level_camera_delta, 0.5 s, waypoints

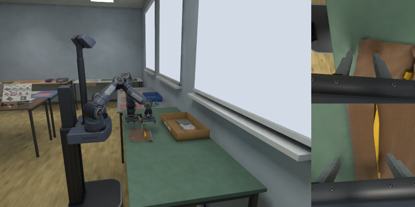R -64 629 1554, 0 100 0, -99 0 -14, 94. L -228 662 1653, -1 100 0, 99 1 14, 41. Base. Camera 688, 0 25 97, 100 0 0

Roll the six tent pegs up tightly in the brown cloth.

R500507499500500500500 L500504500500500500500 B500500500
